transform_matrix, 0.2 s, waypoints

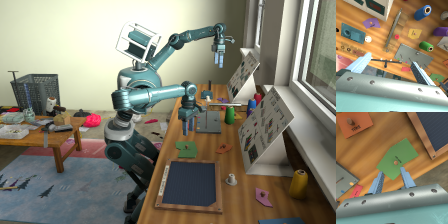R 269 -424 94, 0 0 -100, -61 -80 0, 46. L 516 76 301, 0 0 -100, 0 -100 0, 110. Base. Camera 118 -1629 676, 4 93 -37, 100 -6 -2
right matrix: 0.796 -0.606 -0.001 0.269 -0.606 -0.796 0.001 -0.424 -0.001 0.000 -1.000 0.094; gripper: 0.046
left matrix: 1.000 0.000 0.000 0.516 0.000 -1.000 -0.001 0.076 0.000 0.001 -1.000 0.301; gripper: 0.110
base: 0.000 0.000 0.000

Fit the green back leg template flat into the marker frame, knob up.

right matrix: 0.774 -0.633 -0.001 0.261 -0.633 -0.774 0.001 -0.434 -0.001 0.000 -1.000 0.080
left matrix: 1.000 0.000 0.001 0.516 0.000 -1.000 0.000 0.076 0.001 0.000 -1.000 0.301
